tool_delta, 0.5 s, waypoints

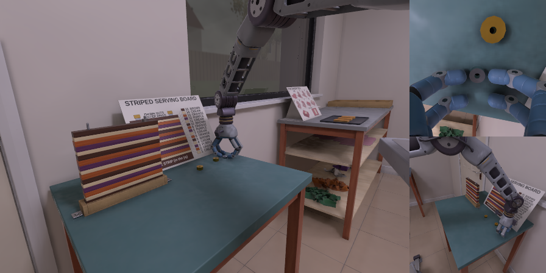R 85 292 842, 0 100 -1, -86 0 51, 26, tips 19 -21 130, 18 21 131, -18 21 130, -18 -21 130. Base. Camera 1132, -1 23 97, 100 4 0

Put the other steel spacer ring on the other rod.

R500500504500500500490t500504500i500495500m500496500r500505500 B500500500
